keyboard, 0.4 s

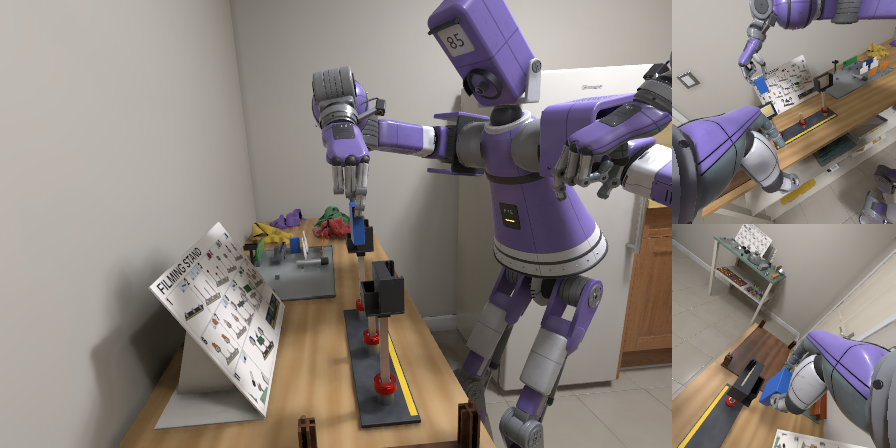R 26 125 582, 0 100 -1, 8 -1 -100, 21, tips 15 21 124, 15 71 125, 6 45 63, -10 42 56. L 381 120 568, 2 97 25, 100 0 -6, 29, tips 15 -16 124, 15 -78 125, 7 -43 74, -10 -40 66. Base. Camera 1283, -2 25 97, 100 6 0

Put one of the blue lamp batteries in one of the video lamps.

R> d9 f30 s27 x15
